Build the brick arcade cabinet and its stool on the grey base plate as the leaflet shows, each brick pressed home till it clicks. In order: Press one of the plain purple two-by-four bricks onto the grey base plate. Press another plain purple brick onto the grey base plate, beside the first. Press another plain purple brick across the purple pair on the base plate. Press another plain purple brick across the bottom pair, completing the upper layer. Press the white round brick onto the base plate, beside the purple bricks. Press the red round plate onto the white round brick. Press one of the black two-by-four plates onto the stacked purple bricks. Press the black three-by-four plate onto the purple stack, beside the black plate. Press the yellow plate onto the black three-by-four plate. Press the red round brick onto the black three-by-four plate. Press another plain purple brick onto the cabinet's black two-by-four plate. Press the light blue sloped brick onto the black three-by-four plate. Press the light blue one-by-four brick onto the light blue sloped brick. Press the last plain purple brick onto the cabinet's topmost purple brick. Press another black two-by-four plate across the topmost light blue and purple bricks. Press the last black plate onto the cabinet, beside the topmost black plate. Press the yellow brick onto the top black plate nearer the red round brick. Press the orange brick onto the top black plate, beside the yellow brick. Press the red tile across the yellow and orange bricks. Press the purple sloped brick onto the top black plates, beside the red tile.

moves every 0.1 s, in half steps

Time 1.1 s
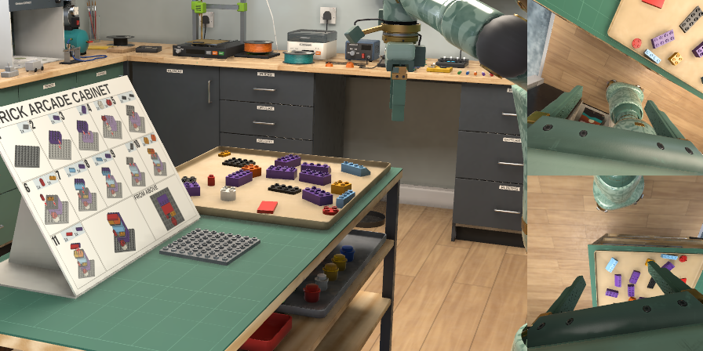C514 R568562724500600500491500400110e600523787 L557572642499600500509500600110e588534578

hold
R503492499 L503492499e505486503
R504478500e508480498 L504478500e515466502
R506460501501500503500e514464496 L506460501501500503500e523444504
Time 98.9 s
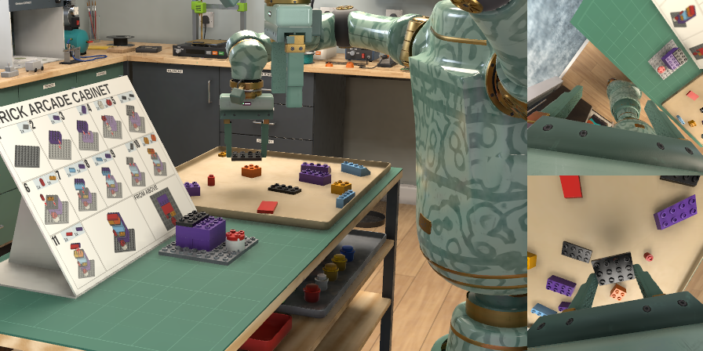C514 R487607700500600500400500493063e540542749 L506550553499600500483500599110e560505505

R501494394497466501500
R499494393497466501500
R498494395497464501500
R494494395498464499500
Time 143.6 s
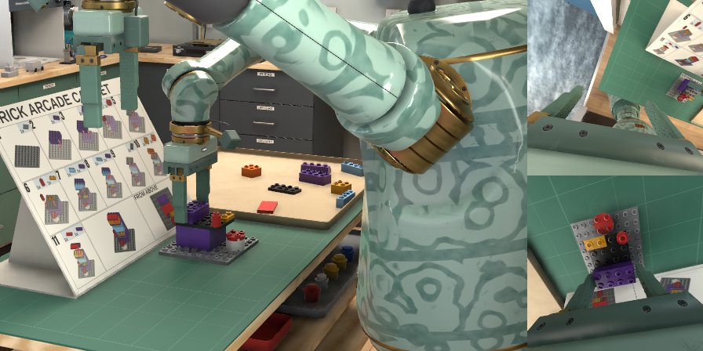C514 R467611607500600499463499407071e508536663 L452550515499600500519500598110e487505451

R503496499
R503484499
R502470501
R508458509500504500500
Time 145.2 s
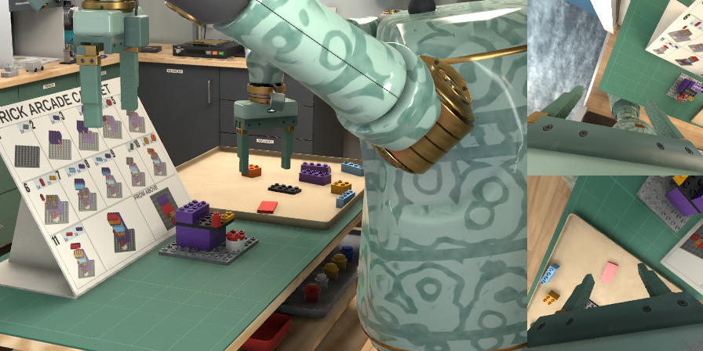C514 R499601651499600499410499457078e560541687 L453550515499600500519500598110e487505451

R554510579503538499500
R553508581501538498500
R553508581501538498500
R553510584503538499500e577538482
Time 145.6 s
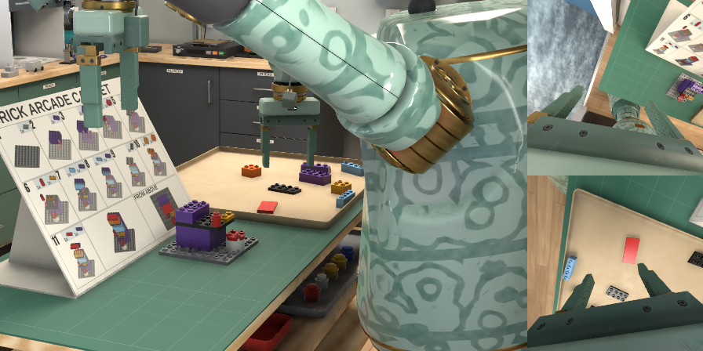C514 R510603668499600499401499483078e579548686 L452550515499600500519500598110e487505451

R552508583503538499500e567536481
R552508583501538498500e558528480
R551508585501538498500e550518481
R551508585503538499500e546516480
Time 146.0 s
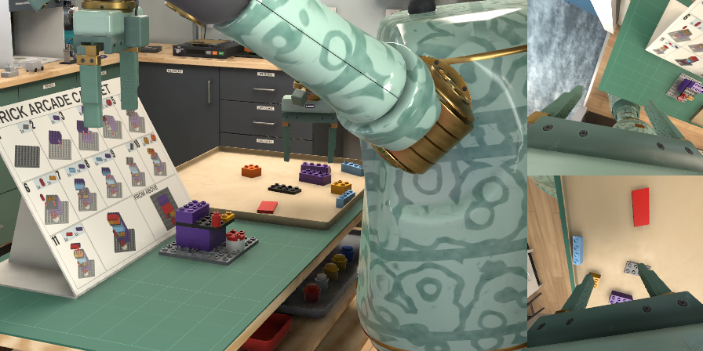C514 R521605686499600499401499511078e592555682 L452550515499600500519500598110e487505451

R551508585503538499500e535512483
R548508585501538498500e526508487
R548508585501538498500e520510489
R550508586503538499500
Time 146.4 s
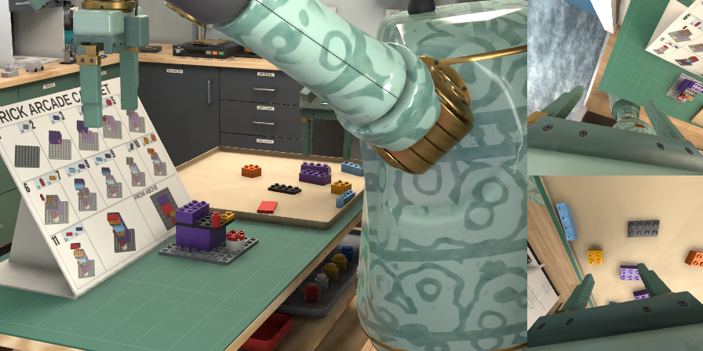C514 R531607703499600499407499538078e599557678 L452550515499600500519500598110e487505451

R550508586503538499500
R548508585501538498500
R546508584501538498500e494500503
R544510581504536498500e492508502
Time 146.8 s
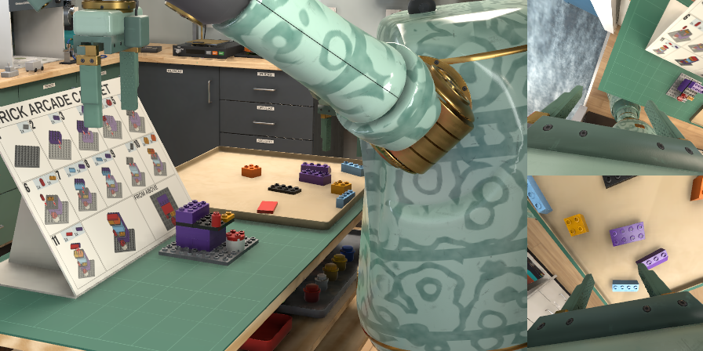C514 R541609721499600499422500562078e600557678 L452550515499600500519500598110e487505451

R540512571503532499500
R532514560503526499500
R526516547503520499500
R516518532503512499500
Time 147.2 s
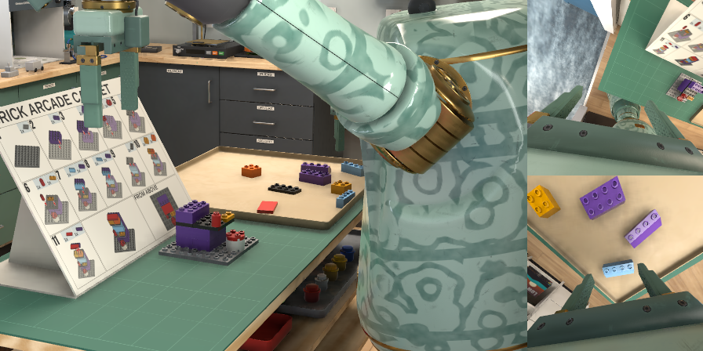C514 R548612732499600500434500575078e597558679 L453550515499600500519500598110e487505451

R510516519503506499500
hold
hold
R502500501
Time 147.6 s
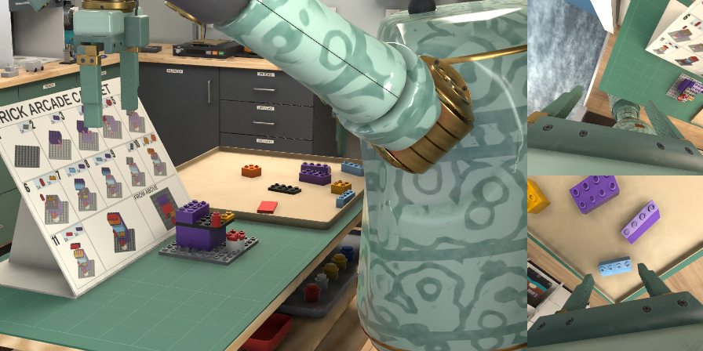C514 R548614734500600501435499576078e596558679 L453550515499600500519500598110e487505451

R502500501
R500502500
R502510501
R502520504
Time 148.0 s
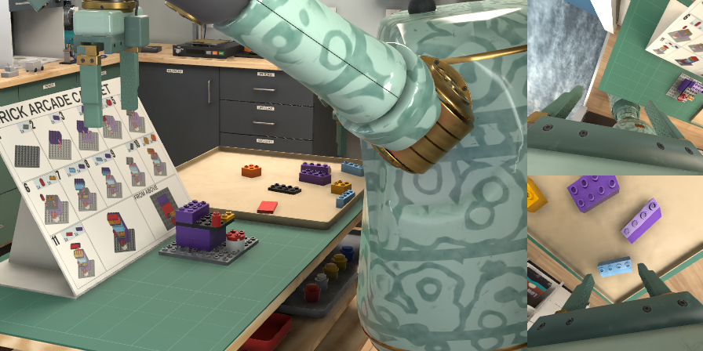C514 R548615734500600501435499576078e596558679 L453550515499600500519500598110e487505451

R502528504e496514500
R502530501500502500500
R503526499
R503518499
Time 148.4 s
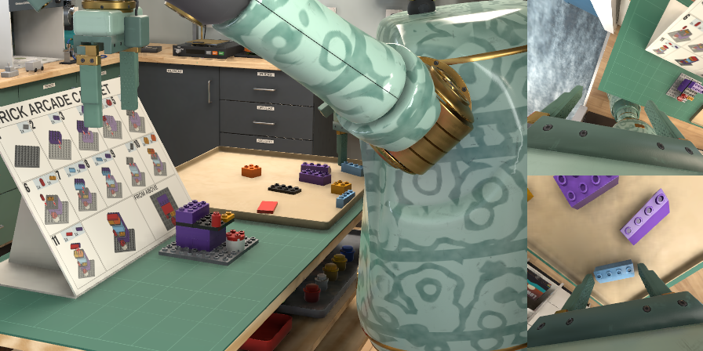C514 R549621735500600501435500576078e596560679 L453550515499600500519500598110e487505451

R500510500
hold
R500500500
R501500498500500500460
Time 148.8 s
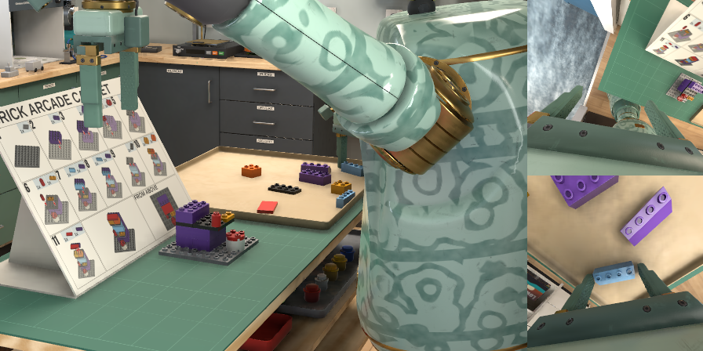C514 R549622735500600501435499576078e595560679 L452550515499600500519500598110e487505451

R501500498500500500460
R500498500500500500460
R500498500500500500490
R500496500500500500490
R500490500500500500490
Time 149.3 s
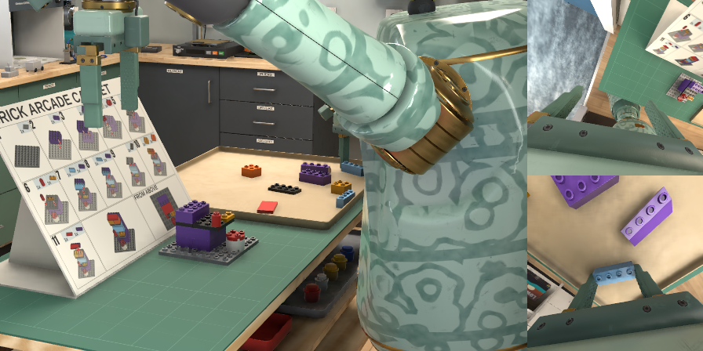C514 R549622735500600501435500576063e595560679 L453550515499600500519500598110e487505451

R500478500
R501464498
R501454498
R500468500
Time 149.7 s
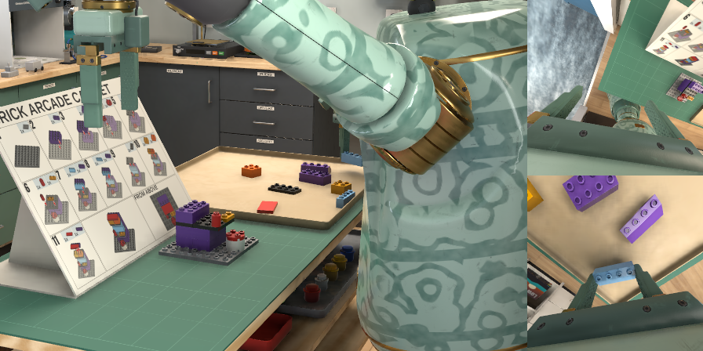C514 R549615735500600501435499576063e596558680 L453550515499600500519500598110e487505451

R502488501
hold
hold
hold
hold
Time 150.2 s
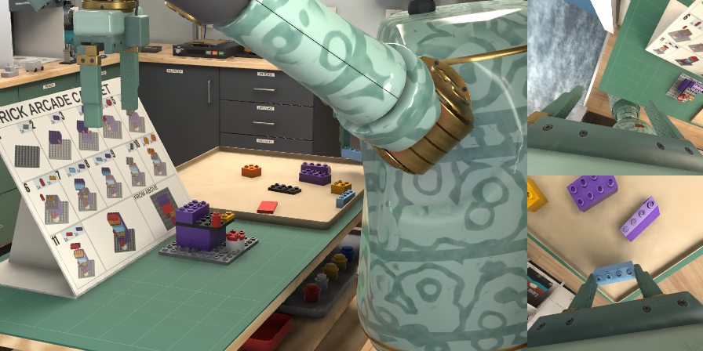C514 R549614735500600501435500576063e596557680 L453550515499600500519500598110e487505451

hold
R501500498
hold
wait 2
R498490492
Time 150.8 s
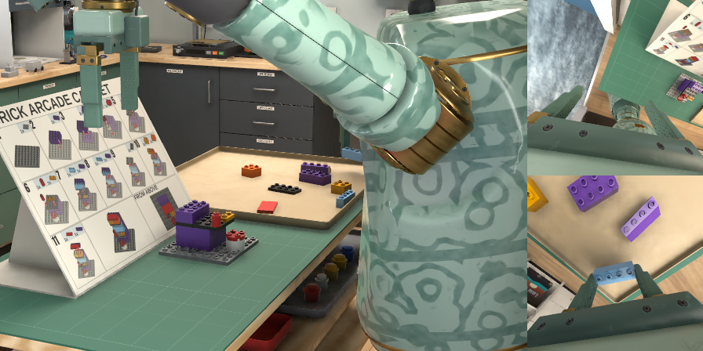C514 R549614735500600501435500576063e596557680 L453550515499600500519500598110e487505451

R492480482500502500500e507506495
R483476462500508500500
R471478446499512502500
R462482425499516502500
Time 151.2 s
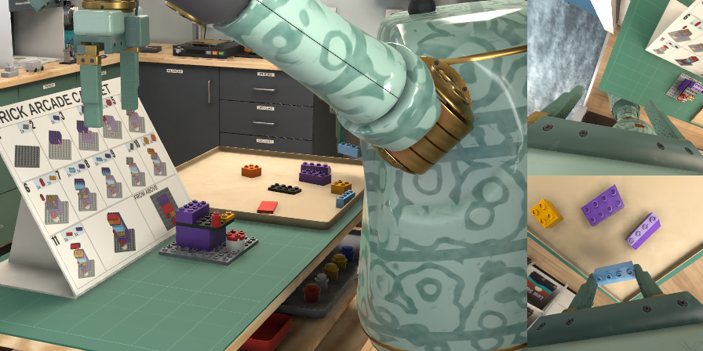C514 R545610727500600501439499579063e599558678 L453550515499600500519500598110e487505451

R456486412497520501500e509516492
R453488406498522499500
R451490405498522499500
R449490404497522501500
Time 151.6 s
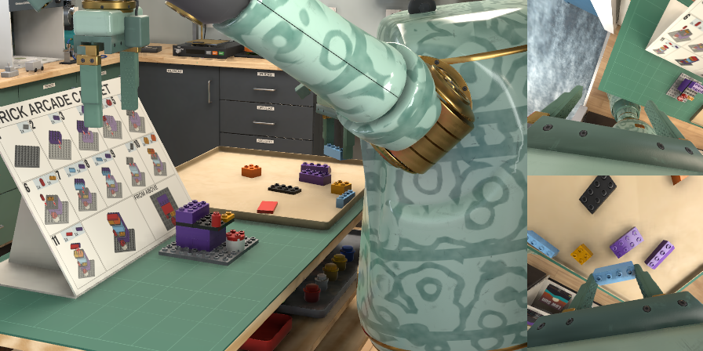C514 R535607709500600501452499588063e600560677 L453550515499600500519500598110e487505451

R449490404497524501500
R449490404499524502500
R449488404499522502500
R449488404497522501500
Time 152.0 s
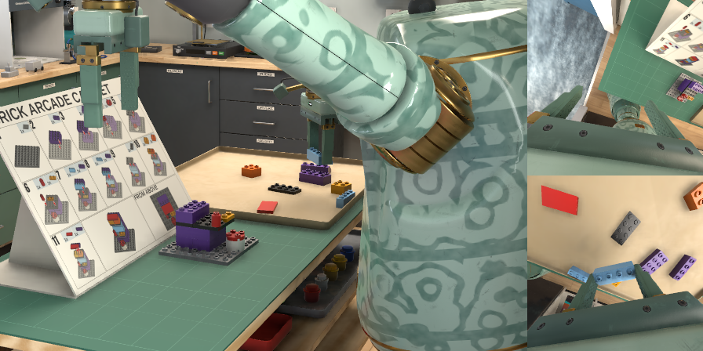C514 R524605688500600501468499595063e596559679 L453550515499600500519500598110e487505451

R451490405497522501500
R448490406499522502500
R448488406499522502500
R448488406497522501500
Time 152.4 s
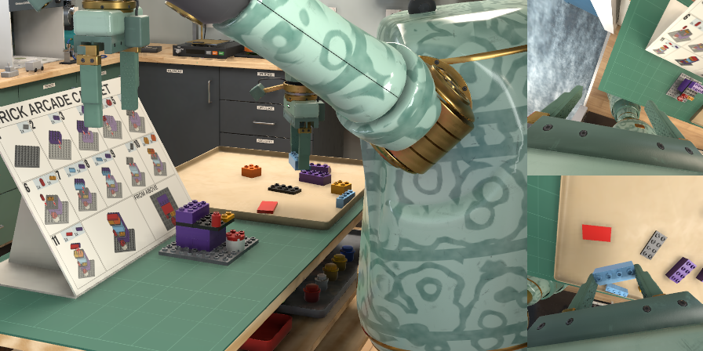C514 R513603668500600502484498599063e583554685 L453550515499600500519500598110e487505451

R448490406497522501500
R447490407497522501500
R448490406497522501500e395442502 Le500500500
R447488407497524501500
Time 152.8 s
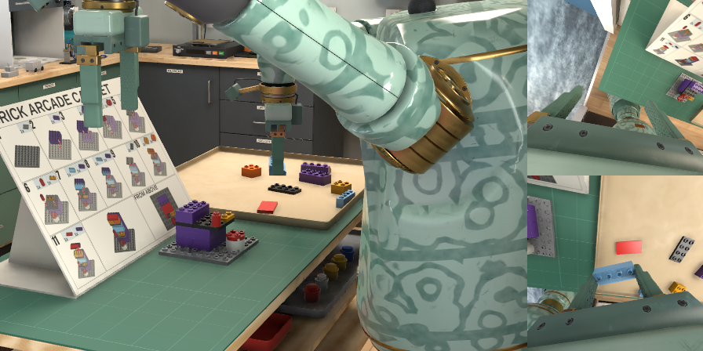C514 R502601649500600501500499600063e563540687 L452550515499600500519500598110e487505451

R446490405497524501500
R444492408499522502500
R444494408499522502500
R444496405499522502500
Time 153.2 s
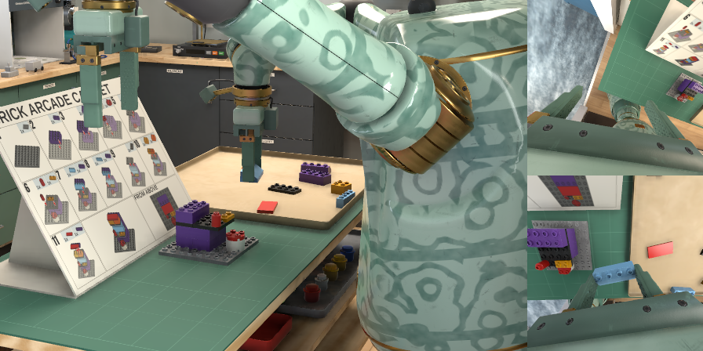C514 R490599629500600501517499599063e538532682 L452550515499600500519500598110e487505451

R445500406497522501500e395484446
R449502413497520501500
R453504425499520502500
R462510439499516502500
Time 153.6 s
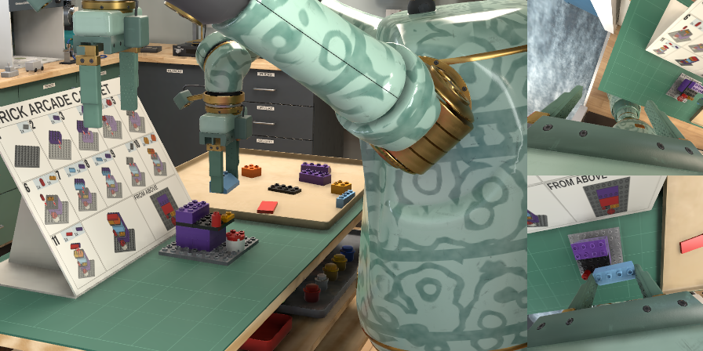C514 R480599611500600501532499595063e518530671 L452550515499600500519500598110e487505451

R471514451499512502500
R481516468
R489514482499504502500
R497510494
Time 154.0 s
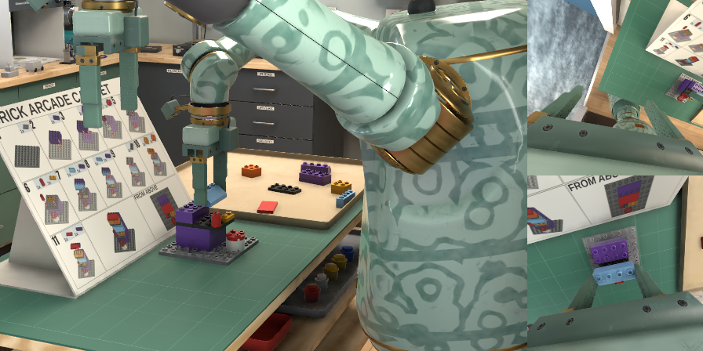C514 R475603604500600501537499593063e511532665 L452550515499600500519500598110e487505451

hold
hold
hold
R502504501
R502512501498500499500
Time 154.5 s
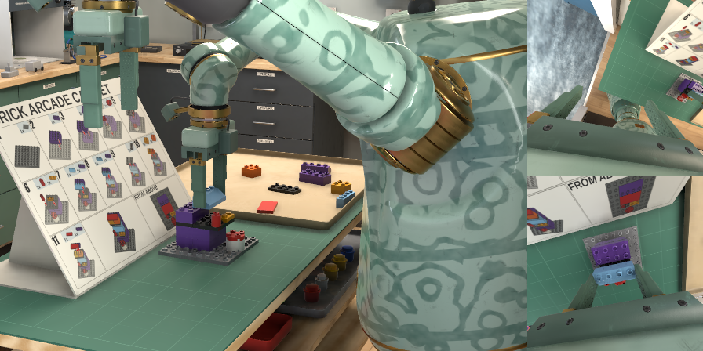C514 R475603604500600500538500593063e511533665 L452550515499600500519500598110e487505451

R502516501
R500518500
R500518500
R501522498
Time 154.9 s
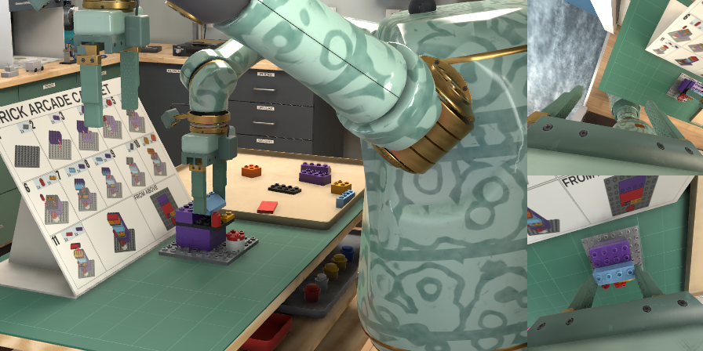C514 R475606604500600499538501593063e511535665 L453550515499600500519500598110e487505451

R502526501502502501500
R502526501
R503526499
R503522499
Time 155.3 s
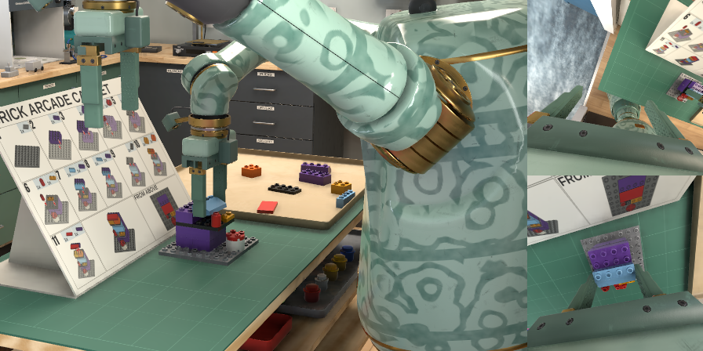C514 R475608604499600498538502592064e511536666 L453550515499600500519500598110e486505451

R503520499
hold
hold
hold
